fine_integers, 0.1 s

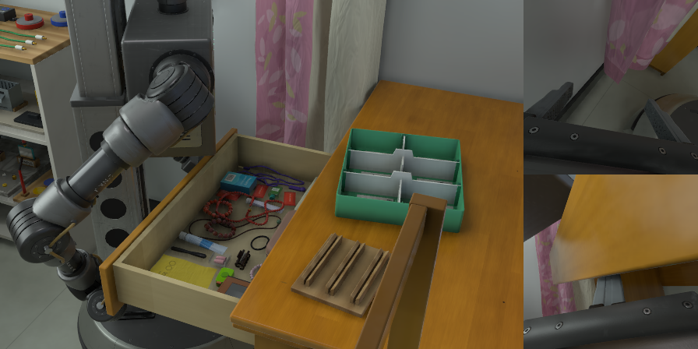R 48 -245 601, 81 32 49, 36 -93 0, 0. L 130 363 395, 77 -4 -64, -6 -100 -2, 110. Base. Camera 149 -1378 1526, 6 84 -54, 100 -7 0
4770,-24455,60072,-14130,-2701,-24311,0,12978,36334,39471,28300,-1006,13347,11000,0,0,0

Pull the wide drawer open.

2938,-23654,60162,-14055,-2755,-24287,0,12967,36331,39486,28293,-1007,13365,11000,-12,-1,2
